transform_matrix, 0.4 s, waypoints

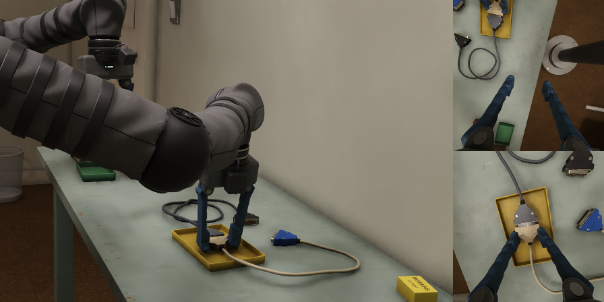R 592 -58 24, 1 15 -99, 100 -5 1, 42. L 452 161 170, 0 -16 -99, -100 3 0, 66. Camera 68 -1027 460, 47 85 -24, 88 -47 6
right matrix: 0.050 0.999 0.013 0.592 0.987 -0.052 0.151 -0.058 0.151 0.006 -0.989 0.024; gripper: 0.042
left matrix: -0.026 -1.000 0.000 0.452 -0.987 0.026 -0.157 0.161 0.156 -0.004 -0.988 0.170; gripper: 0.066

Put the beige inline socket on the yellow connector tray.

right matrix: 0.059 0.998 0.015 0.592 0.987 -0.061 0.151 -0.058 0.152 0.006 -0.988 0.022; gripper: 0.060
